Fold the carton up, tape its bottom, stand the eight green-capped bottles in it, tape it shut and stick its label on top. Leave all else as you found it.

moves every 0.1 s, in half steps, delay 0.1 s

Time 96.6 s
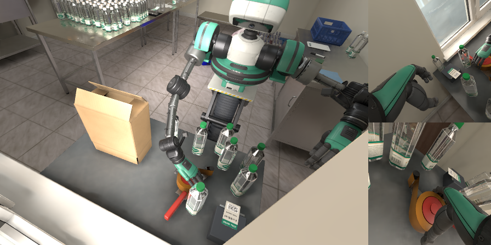C546 R517686343501600500586499449096t502485620i522610620m504609621r487606619l468611598e498626434 L606606324484599495561514578047t515484624i524422625m507422625r490460566l479461560e685594399

Rt496533503i499484504m500486502r501484502l503488506
Rt497533503r502484502l503487505
Rt499533503i499487503l503488504
Rt502533504i499491503l503489503
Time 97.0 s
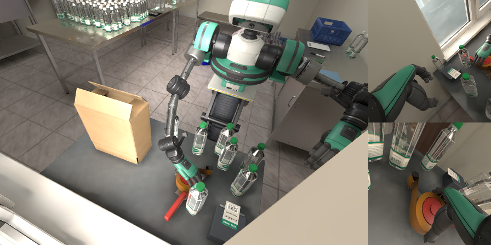C546 R517686343501600499586499449096t497489620i522606622m504606623r486602621l470594607e498626435 L606606324484599495561514578047t515484624i524422625m507422625r490460566l479461560e685594399

Ri499493502r502486501l503487503
Ri498492502m499489500l503487503
hold
R500504502
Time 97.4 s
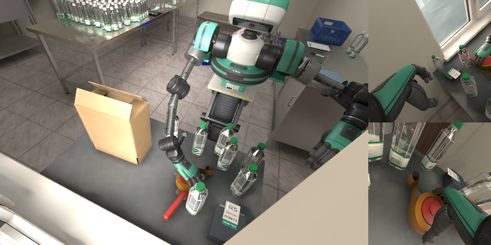C546 R517685343501600499586499449096t500488620i522607622m504606623r486601621l471591608e498626435 L606606324484599495561514578047t515484624i524422625m507422625r490460566l479461560e685594399

R498488504 L484496505502498502500
R494458503t497535503 L453492514503496506500
R490424503498500500500t495535503 L420488525507492511500
R482400503494500501500 L397484536509490515500
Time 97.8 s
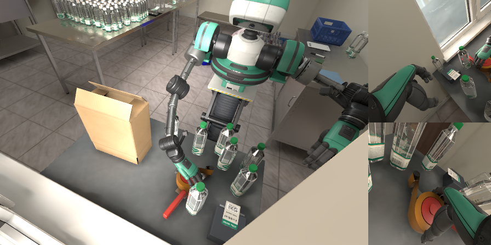C546 R517683344500600501586500449096t503487621i521608622m503606623r486601621l470591608e496626435 L602605325482598496560514579047t515484624i524422625m507422625r490460566l479461560e684595397

R469392507490498505500l504489502 L384482541511488517500
R455386508481498508500t493535502 L380480542511488517500
R441384509473498514500 L380482540513488517500
R433388511469496515500e438482541 L380482540512488519500
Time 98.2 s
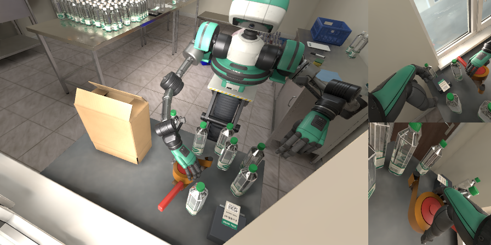C546 R511663344497600493587499450096t503487621i521607622m503606623r486601621l470591608e488624439 L580602332472596501552514584047t515484624i524422625m507422625r490460566l479461560e672601387

R429390512467496515500e443478539 L380482540510488519500e419510457
R429392512467496515500 L380480540511488517500
R429390512467498515500 L380480540511488517500
R429390510466498517500 L380484542510488519500
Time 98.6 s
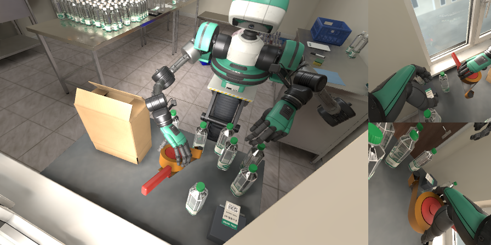C546 R497641345487595471588498452096t503487621i521608622m503606623r486601621l470591608e477620447 L555598340461592506543513589047t515484624i524422625m507422625r490460566l479461560e655603379

R429392512466496517500 L382482540510488519500
R429392512464496517500 L384482541510488519500
R428394518465496515500 L395484535509490517500
R428396526462496517500 L413488531507490513500e428492496
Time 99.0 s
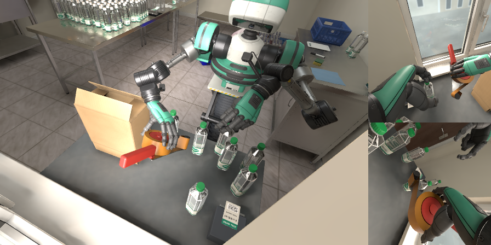C546 R482620347477583450589497455096t503487621i521608622m503606623r486601621l471591608e470616453 L531595348449586509534510593047t515484624i524422625m507422625r490460566l479461560e636604374

R429400538460496519500 L442490521505494508500
R429406552458496521500 L473494512
R430414566456498520500
R431422577456498522500 L504498500500500502500
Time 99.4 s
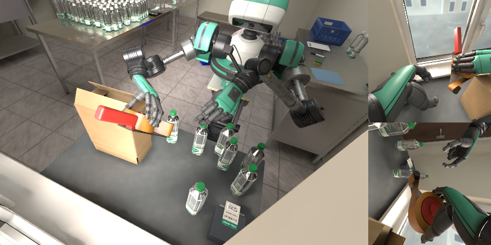C546 R467600352470564429591496459096t503487621i521608622m503606623r486601621l471591608e464613463 L518593353444582510529508595047t515484624i524422625m507422625r490460566l479461560e625603374

R433426583456496522500
R433428583456496522500
R433430581456496520500
R433432579456496520500
